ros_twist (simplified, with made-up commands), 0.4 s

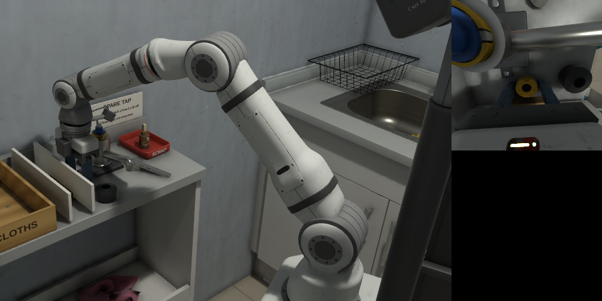R 679 -15 14, -1 0 -100, -95 32 1, 54. Camera -69 909 724, 33 -82 -47, -91 -41 7

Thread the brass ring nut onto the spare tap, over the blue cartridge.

twist: {linear: {x: 0.001, y: -0.001, z: 0.000}, angular: {x: 0.00, y: 0.00, z: 0.02}}
gripper: {position: 0.015}
